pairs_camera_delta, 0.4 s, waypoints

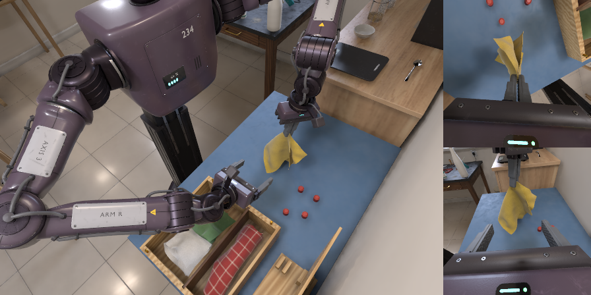R 95 72 775, 63 -35 69, 75 48 -45, 91. L 210 -49 846, -6 58 82, -97 16 -19, 3. Base. Camera 901, -10 -59 -80

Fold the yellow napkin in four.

R: position x=+0 y=+0 z=+0 | L: position x=-2 y=-18 z=-20 rotation rx=-4.7 ry=+6.8 rz=+8.0 grip=+2 | base forward=+0 left=+0 turn_left=+0.0
